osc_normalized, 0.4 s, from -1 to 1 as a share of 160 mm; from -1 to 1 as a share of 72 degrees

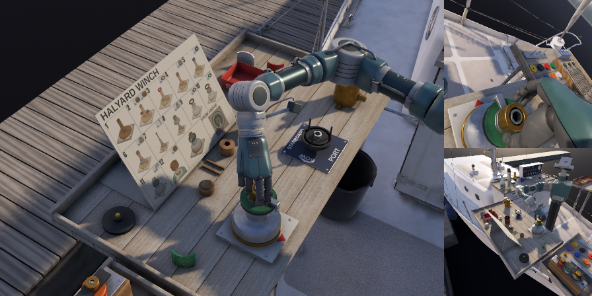R 533 -72 159, -1 1 -100, -18 98 1, 54, tips 15 12 125, 24 81 126, 6 81 125, -10 40 66, -22 39 60. Base. Camera 584 729 1094, 3 -70 -71, -100 -6 1

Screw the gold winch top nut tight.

[-0.002, -0.003, -0.001, 0.005, 0.000, 0.110, -0.14, 0.000, 0.000, 0.000, 0.000, 0.000, 0.000, 0.000, 0.000, 0.000, 0.000, 0.000, 0.000, 0.000, 0.000, 0.000, 0.000, 0.000, 0.000]
